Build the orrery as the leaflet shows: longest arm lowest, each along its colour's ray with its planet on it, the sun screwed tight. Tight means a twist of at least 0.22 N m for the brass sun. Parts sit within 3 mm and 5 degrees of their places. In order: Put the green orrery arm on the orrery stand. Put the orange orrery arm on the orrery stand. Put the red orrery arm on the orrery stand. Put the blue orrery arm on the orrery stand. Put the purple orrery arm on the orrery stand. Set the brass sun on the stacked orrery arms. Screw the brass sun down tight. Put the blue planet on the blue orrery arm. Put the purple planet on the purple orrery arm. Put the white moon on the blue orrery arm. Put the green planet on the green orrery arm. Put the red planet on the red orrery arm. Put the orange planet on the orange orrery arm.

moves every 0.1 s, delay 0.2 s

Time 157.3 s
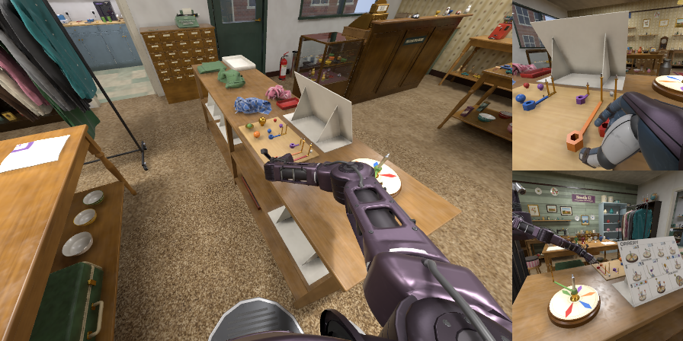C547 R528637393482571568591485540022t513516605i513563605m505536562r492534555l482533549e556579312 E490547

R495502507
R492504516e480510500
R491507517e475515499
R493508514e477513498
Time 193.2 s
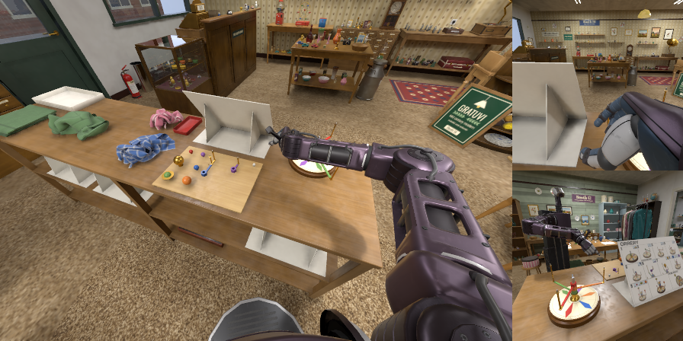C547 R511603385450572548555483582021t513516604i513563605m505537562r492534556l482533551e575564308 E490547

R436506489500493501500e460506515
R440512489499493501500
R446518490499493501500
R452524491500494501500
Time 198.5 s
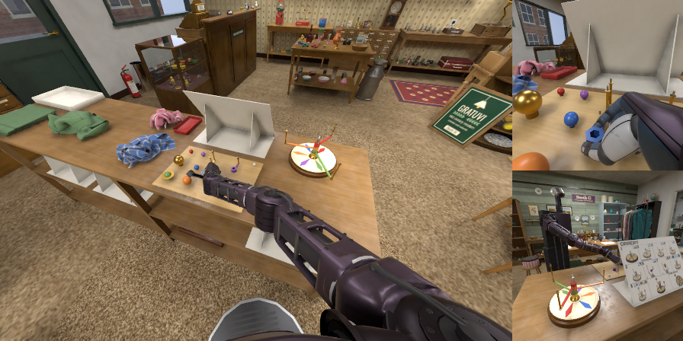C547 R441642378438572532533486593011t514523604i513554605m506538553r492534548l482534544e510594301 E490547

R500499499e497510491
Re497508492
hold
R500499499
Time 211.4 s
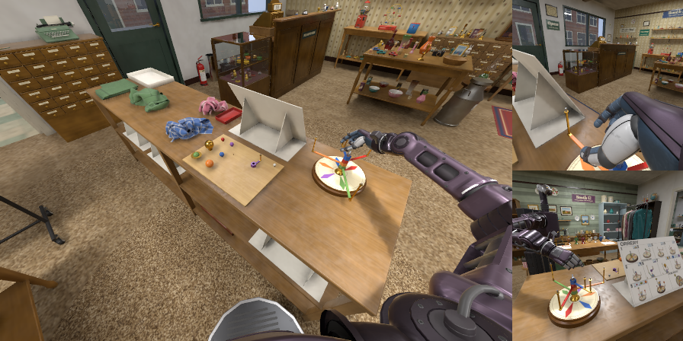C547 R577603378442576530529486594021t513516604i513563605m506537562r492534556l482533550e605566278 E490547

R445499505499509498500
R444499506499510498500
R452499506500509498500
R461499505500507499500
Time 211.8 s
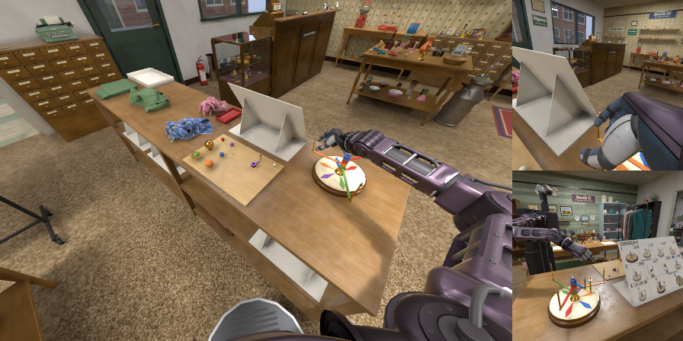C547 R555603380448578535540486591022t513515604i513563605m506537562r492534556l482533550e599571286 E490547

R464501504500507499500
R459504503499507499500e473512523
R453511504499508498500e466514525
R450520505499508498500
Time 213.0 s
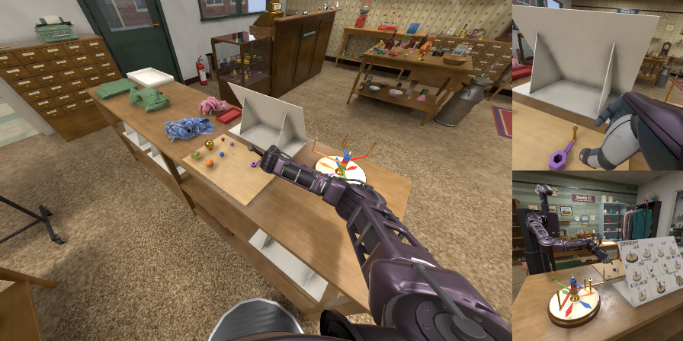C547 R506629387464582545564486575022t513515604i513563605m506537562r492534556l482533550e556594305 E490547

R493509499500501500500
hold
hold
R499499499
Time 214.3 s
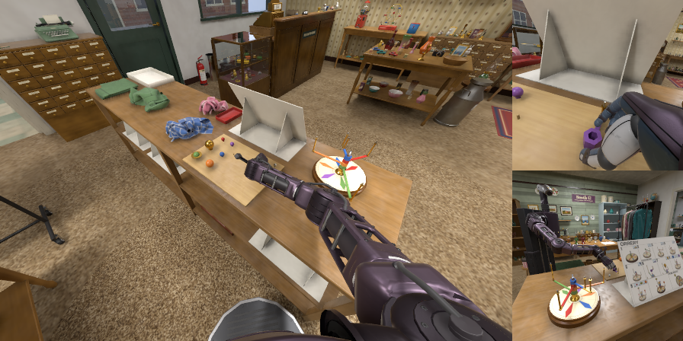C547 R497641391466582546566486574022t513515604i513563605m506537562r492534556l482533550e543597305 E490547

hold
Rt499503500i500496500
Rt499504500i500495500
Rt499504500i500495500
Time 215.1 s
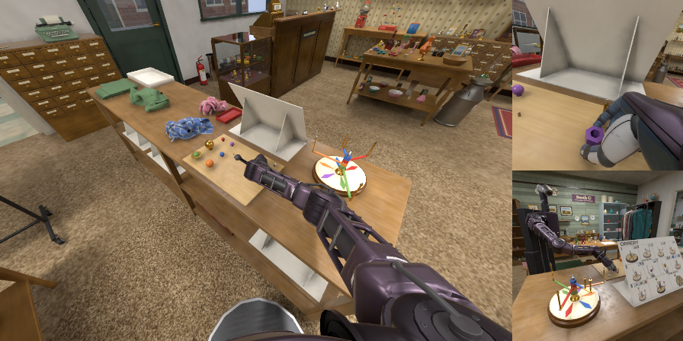C547 R497642391466582546566486574014t514521604i513557606m506537562r492534556l482533550e542597305 E490547

R499501499t500505499i501492498r500500499l501500499
Rt500513496i502484495m500500498r500500497l501500498
Rt501520493i503477492m500500497
Rl500500498
Rt502520493i504479492m500500497r500500498l500500498
Rr500500498
Rm500500497r500500498l501500498
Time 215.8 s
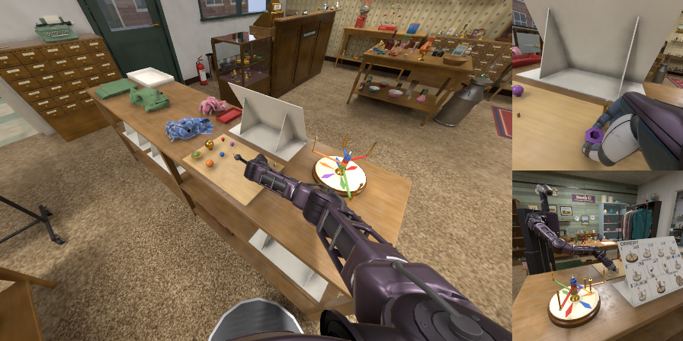C547 R497642391466582546566486574010t513523604i513554605m506537559r492534553l482533548e542597305 E490547

hold
Rm500500497r500500498l500500498
R499495499
R499490499
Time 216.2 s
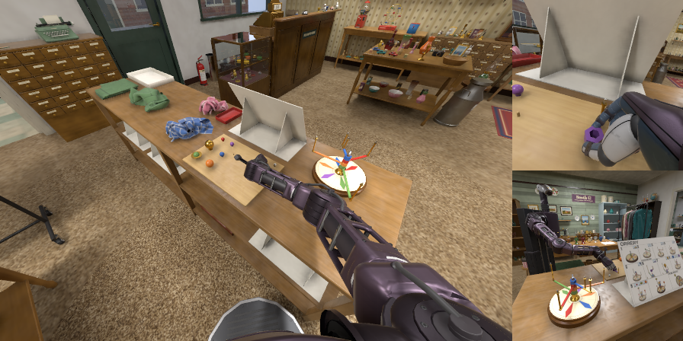C547 R497642391466582546566486574010t514523604i514554606m506537555r492533550l482533545e542597305 E490547

R499484499501499500500t501515496i501483494m500500498r500501498l500501498e508493504
R499481497501496500500t501508498i500489497
R500480493500489500500t501509498m500501498
R499481490500482500500t501512497i501487496r500501499l500501499
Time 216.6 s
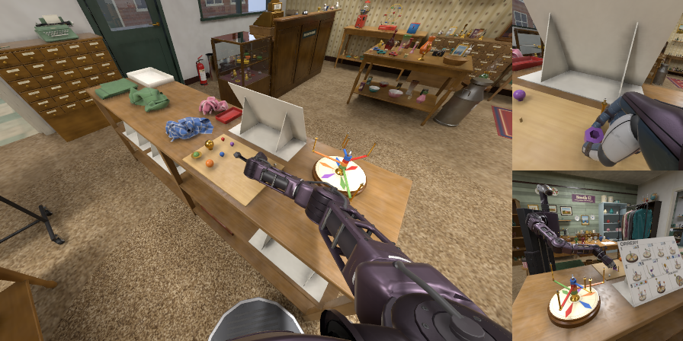C547 R497637391465582545564486575011t513522604i513554605m506537553r492534548l482534544e546595306 E490547

R499482488501477499500t502515496i502485495
R498483488501476499500t502518495i503483495
R498483488500476500500t502519494i503481493r499501499
R498483488500476500500t502521493i504479492e527480501
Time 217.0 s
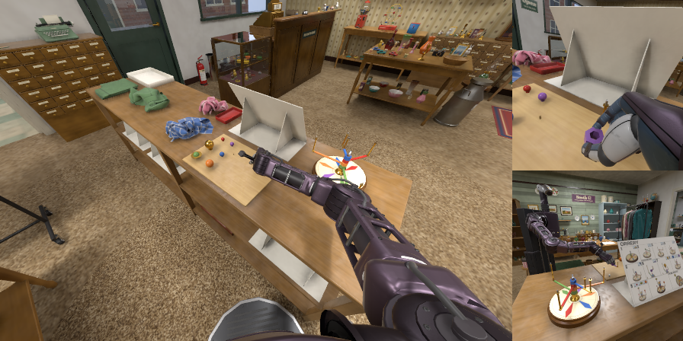C547 R496630386454582534539485591011t514522604i513554605m506538552r492535548l482535543e558591306 E490547

R498482488500476500500e525476502
R498482488500475500500r500501500e521474503
R498483488500475500500e518471504
R498483488500476500500e513468506
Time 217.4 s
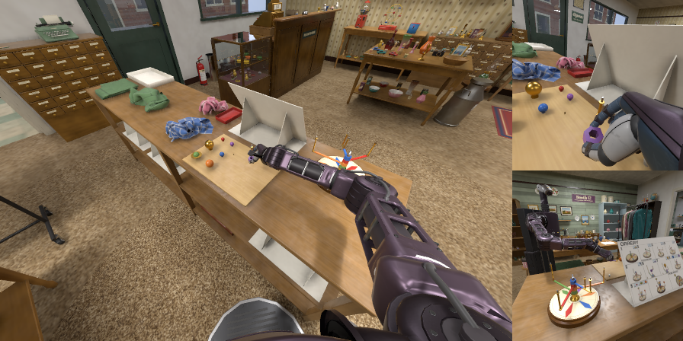C547 R495623381446582516506485599010t513523604i518554606m506538552r491536547l482535543e568583306 E490547

R498482488500476500500e510466506
R498482489500476500500t506520493i498479491e506475504
R498482489501476501500e503490501
R497482489501476501500
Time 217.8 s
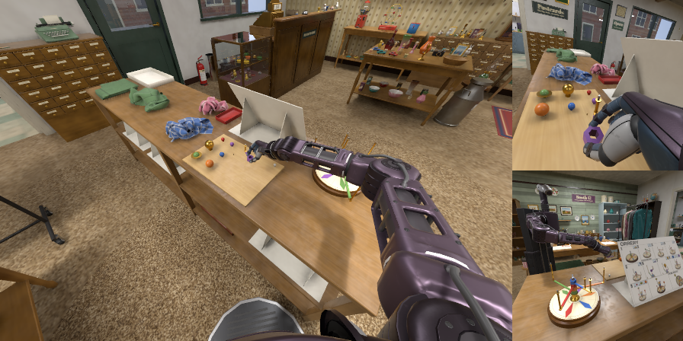C547 R494616375444583495469485594010t512523604i521553606m506538552r491536547l482535543e572571309 E490547

R497481488501476501500t507520493i495478490
R496482488500475500500
R496482488500475500500t509520493i495478490
R495482487500475501500
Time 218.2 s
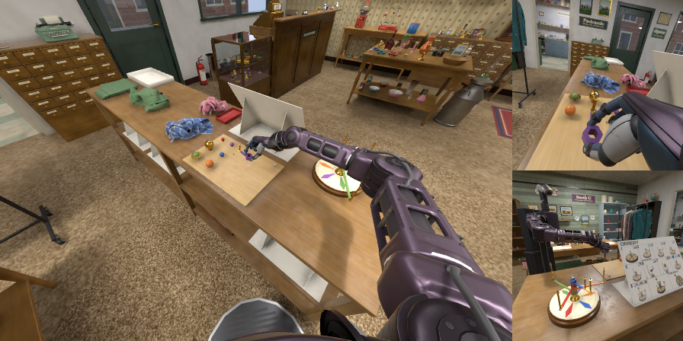C547 R493609370448582476439484578010t513523604i521553606m506538552r491536547l482535543e570573309 E490547

R496483488501477501500i498479491
R497485489501479500500i503483494
R497488491500483500500t497521493i501482493
R497492493500488500500i497479491e488491506
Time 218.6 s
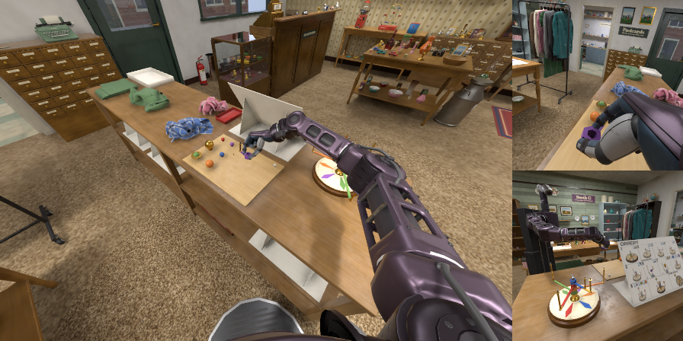C547 R492603365457582462418483555011t522522604i516553606m506538552r491536547l482535543e563572312 E490547

R498495496500494500500i502482493
hold
hold
Rt496520493
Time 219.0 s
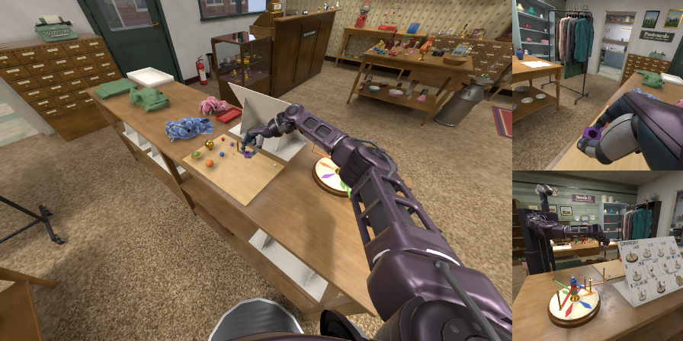C547 R492601364460582458414482548010t521523604i513553605m506538552r491536547l482535543e560569314 E490547

R499499499
hold
Rt496520493i503481493 B499499500
B494497503
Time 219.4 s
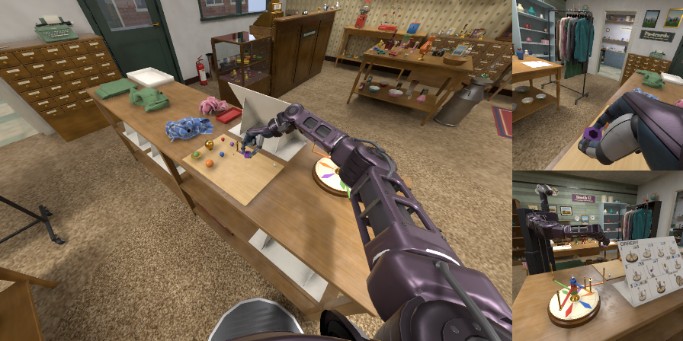C547 R492601364460582458414483548010t519523604i513554605m506538552r491536547l482535543e560569314 E490547

B487492507
Ri504480492 B479487511
B471482514
B463478517
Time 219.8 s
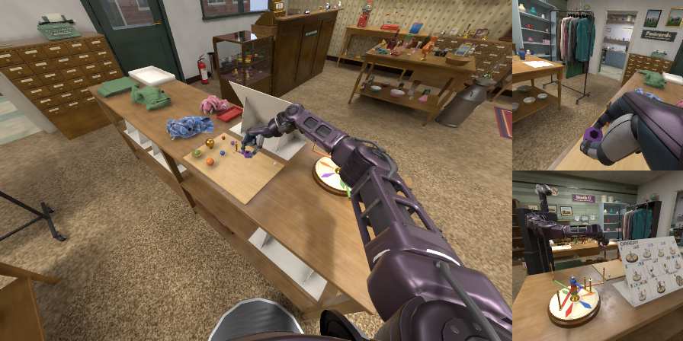C547 R493601363460582458414483548010t516523604i513554606m506538552r491536547l482535543e561569313 E490547

B457473520
B452470523
B448467526
B443464528
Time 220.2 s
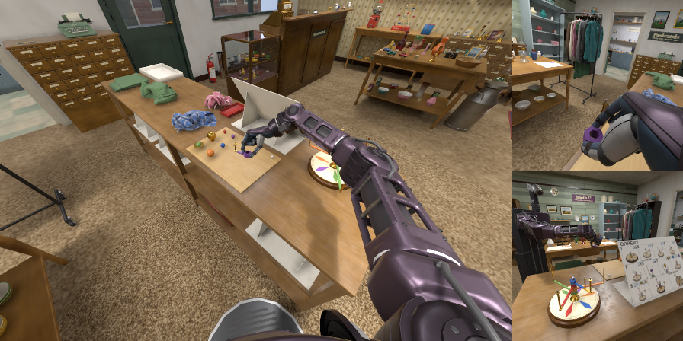C547 R492601364460582458414483548011t515523604i515554606m506538552r491536547l482535543e561569313 E490547

B441463529
B439462530
B439461530
B439461530
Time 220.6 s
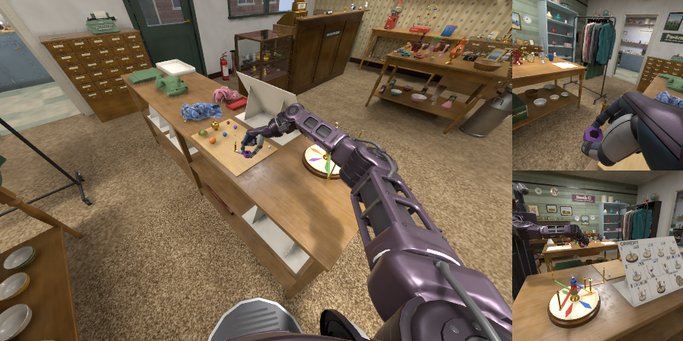C547 R492601364460582458414483548011t514523604i515554606m506538552r491536547l482535543e560569314 E490547

B442463529
B443464528
B446466526
B451469524
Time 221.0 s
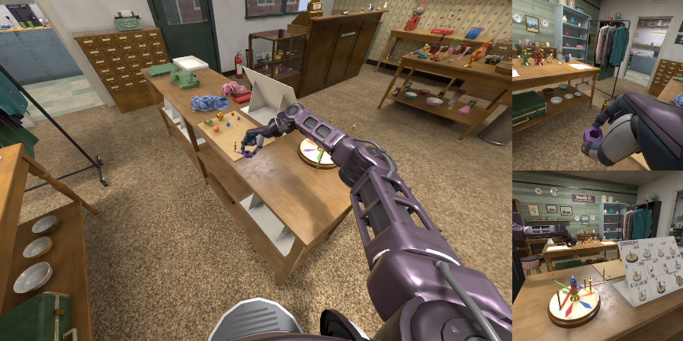C547 R492601364460582458414483548011t514523604i515554606m506538552r491536547l482535543e558569316 E490547

B457473521
B464478518
B470482515
B477486511
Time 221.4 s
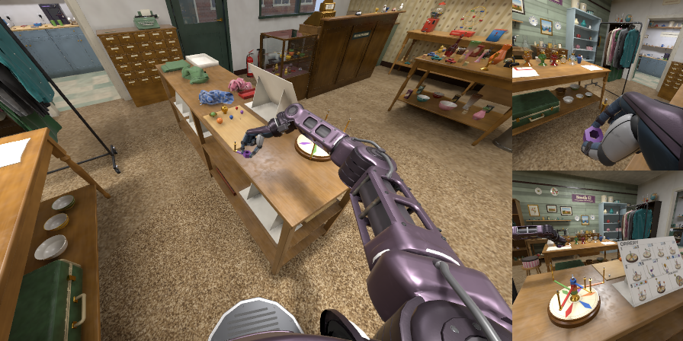C547 R492601364460582459414483548011t514523604i515554606m506538552r491536547l482535543e559569314 E490547

B485491507
hold
B499497502
B501494503
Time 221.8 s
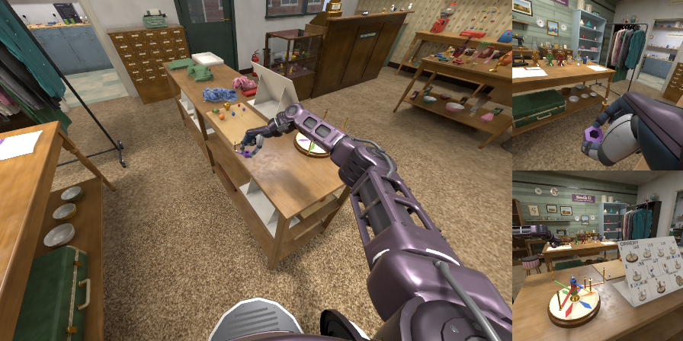C547 R492600364460582459414482548011t514523604i515554606m506538552r491536547l482535543e559569314 E490547

B502488505
Rt502520493i501479492 B502483507
B502478509
B503473511
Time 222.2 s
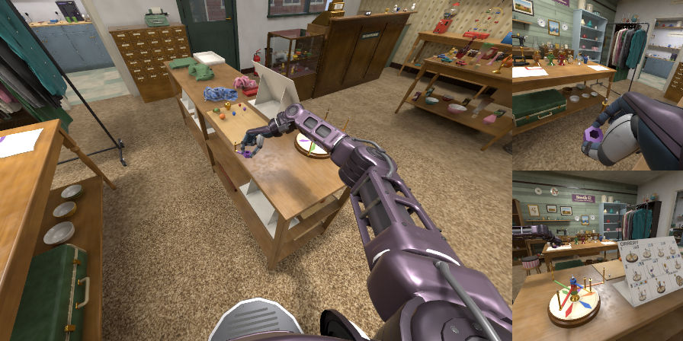C547 R492601364460582458414483548011t514523604i514554606m506538552r491536547l482535543e560569314 E490547

B504468513
B504464515
B504459517
B505455519
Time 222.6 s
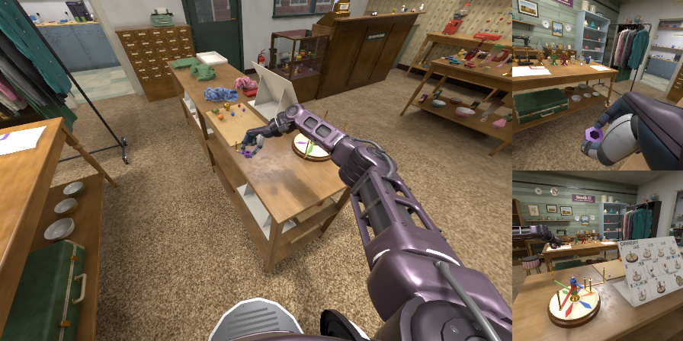C547 R492601364460582458414483548010t515523604i512554605m506538552r491536547l482535543e560569314 E490547

B506452520
B507448521
B507445523
B507442524
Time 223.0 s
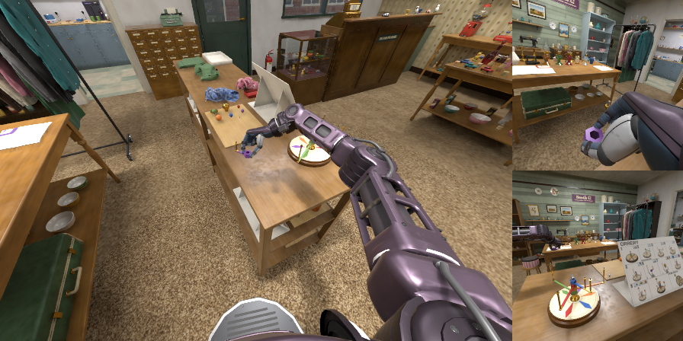C547 R492601364460582458414483548010t515523604i512554605m506538552r491536547l482535543e560569314 E490547

B507440525
B508436526
B509434528
Rt500520493 B509434528
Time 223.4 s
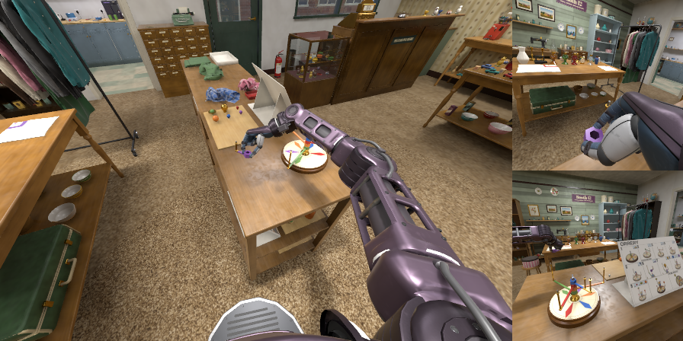C547 R492601364460582458414483548010t515523604i512554605m506538552r491536547l482535543e558569312 E490547

B509432529
B508432528
B509430529
B509430529
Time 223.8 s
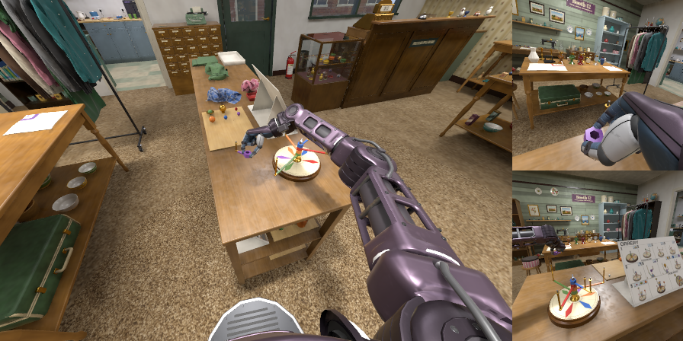C547 R492601364460582458414483548010t515523604i512554605m506538552r491536547l482535543e558569312 E490547

B509431529
B508434528
B508435527
Rt499520493 B508435527
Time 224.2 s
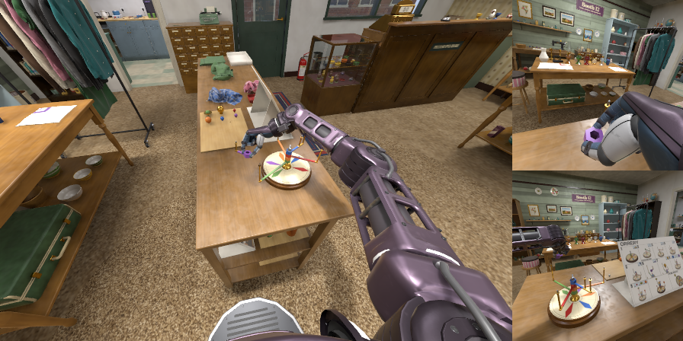C547 R492601364460582458414483548010t515523604i512554605m506538552r491536547l482535543e557569312 E490547

B508437526
B508440525
B507443524
B507446523
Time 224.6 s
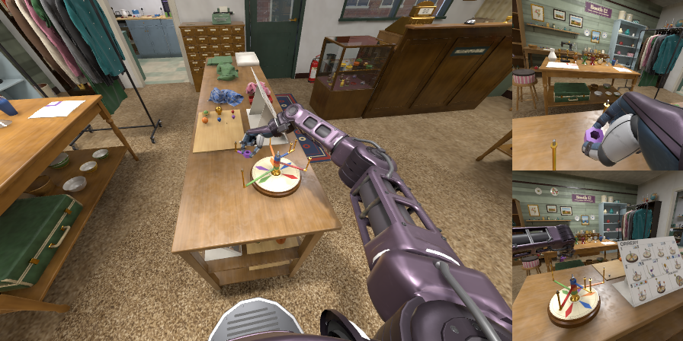C547 R492601364460582458414483548010t513523604i512554606m506538552r491536547l482535543e559569314 E490547

B506449521
B506453519
B505457518
B504461516
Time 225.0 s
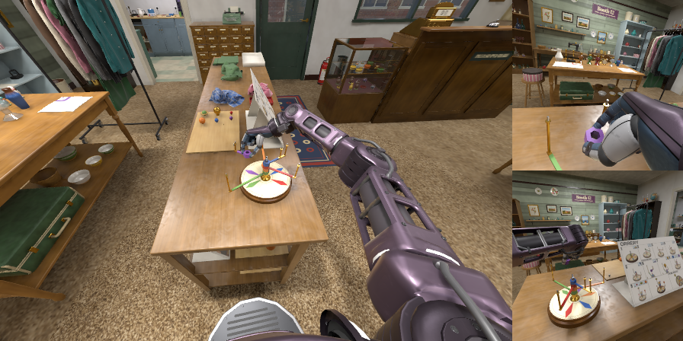C547 R492601364460582458414483548010t513523604i512554606m506538552r491536547l482535543e558569312 E490547

B504465515
B503471512
B503475511
B502480508
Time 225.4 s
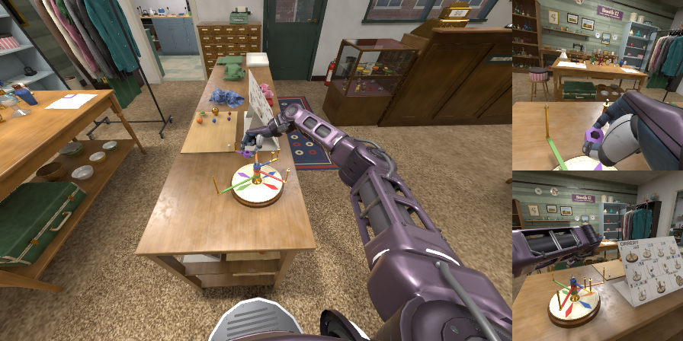C547 R492601364460582458414483548010t513523604i512554606m506538552r491536547l482535543e559569314 E490547

B502485506
B501490504
hold
hold
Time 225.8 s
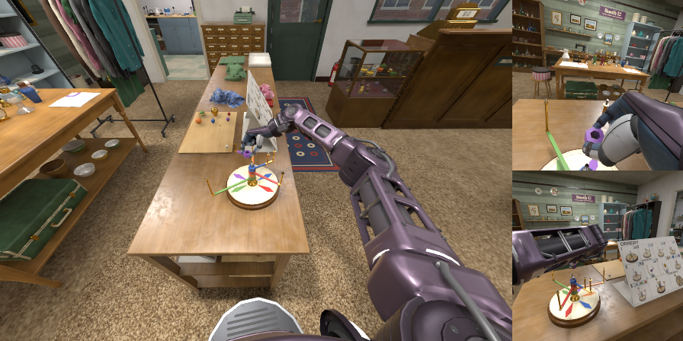C547 R492601364460582458414483548010t513523604i512554606m506538552r491536547l482535543e559569313 E490547

hold
R504504496
R509508493500500499500
R510509493
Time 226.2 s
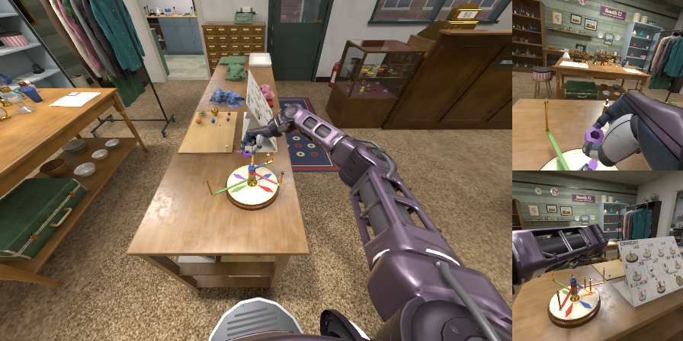C547 R493602363460582458414483548010t513523604i512554606m506538552r491536547l482535543e561570313 E490547

R506507494500500499500
R502507496
R500508498
R499509499
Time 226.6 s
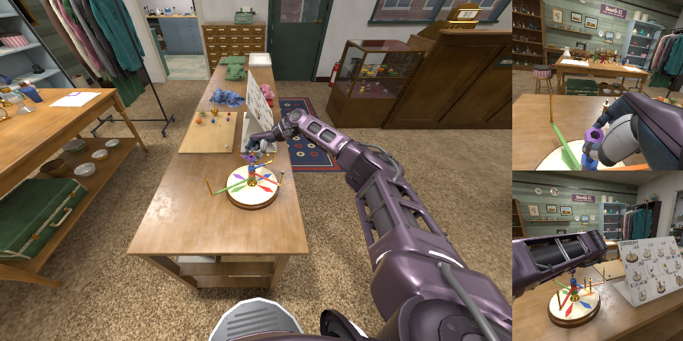C547 R496605362461582458414484548010t513523604i513554606m506538552r491536547l482535543e564572312 E490547

R499510499
R499510499
R499509499
R499508499
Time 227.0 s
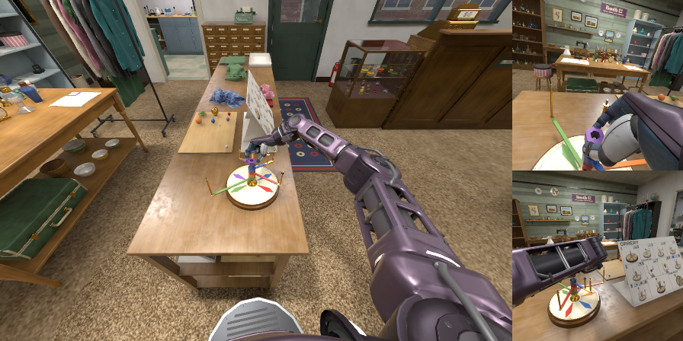C547 R496610362461582458414484548010t513523604i513554606m506538552r491536547l482535543e563574311 E490547

R499508499
hold
R499501498
hold
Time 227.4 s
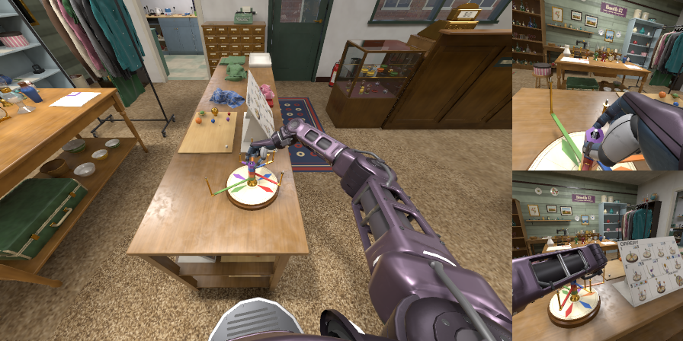C547 R496613362461582458414484548010t513523604i513554606m506538552r491536547l482535543e562576311 E490547

hold
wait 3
R499500498
hold
hold
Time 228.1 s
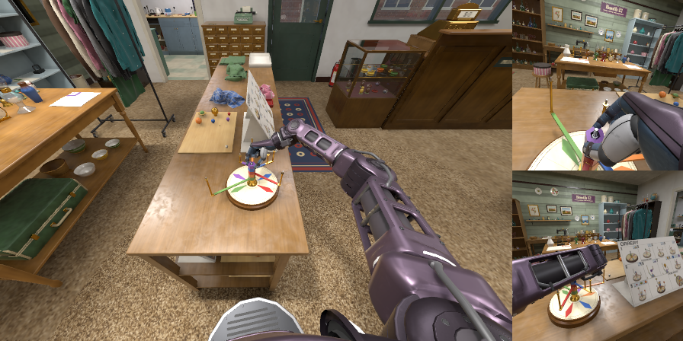C547 R496613361461582458414484548010t512523604i513555606m506538552r491536547l482535543e562576311 E490547

Rt503520494
Rt501510498i502489497
Rt499500500i500499500
Rt500498500i500502500
Rt500496500i500504500
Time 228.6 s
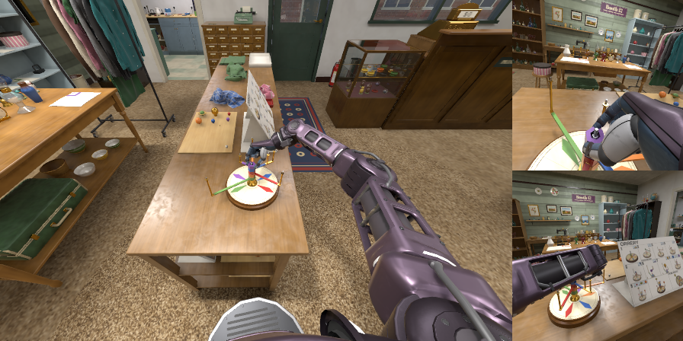C547 R496613361461582458414484548011t513523604i513555606m506538552r491536547l482535543e562576311 E490547

Rt500491500i500509500m500499502r500500501l500500501
Ri500510499m500498506r500498505l500498504
Rt500496500i500505499m500499507r500499503l500499503
Rm500499506r500498505l501499505
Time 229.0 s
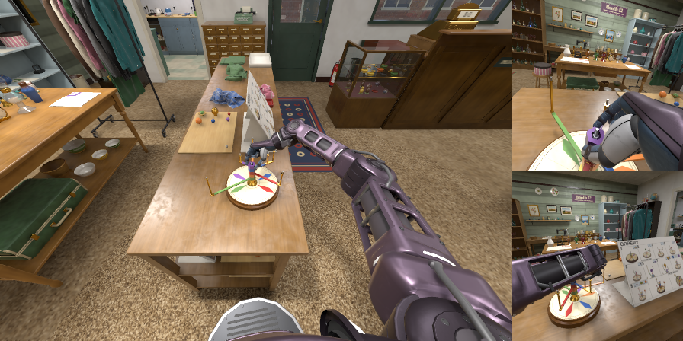C547 R496613361461582458414484548021t512517604i512562606m506537553r491536548l482535543e562576311 E490547

Ri500499500m500500505r500499504
Rr500499504l501499503
R501497501
R502492504l500500501
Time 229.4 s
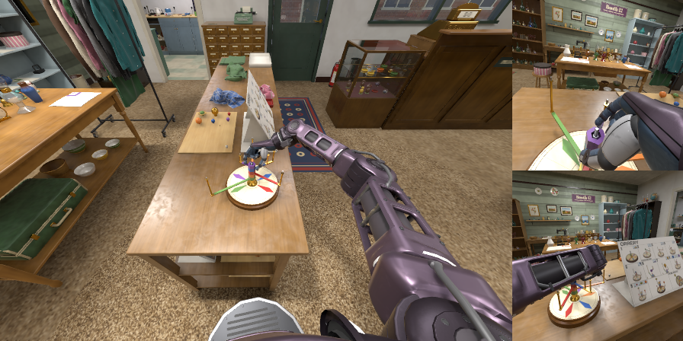C547 R496613361461582458414484548024t512514604i512565605m506536561r492534554l482533548e562576311 E490547

R505488509l500500501
R507488515
R508491515
R506493512
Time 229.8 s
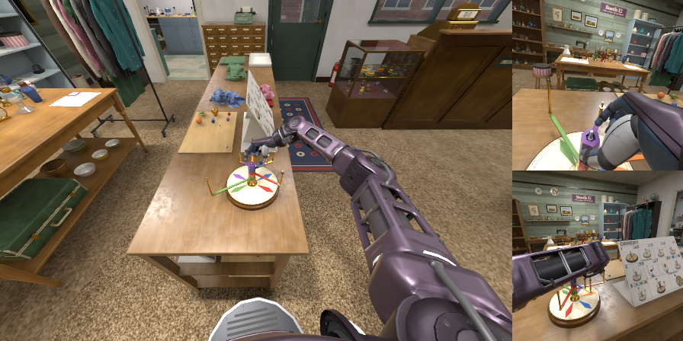C547 R497610364461582458414484548023t512514604i512564605m506536562r492534555l482533550e559573313 E490547

R504495506
R501497502
hold
hold
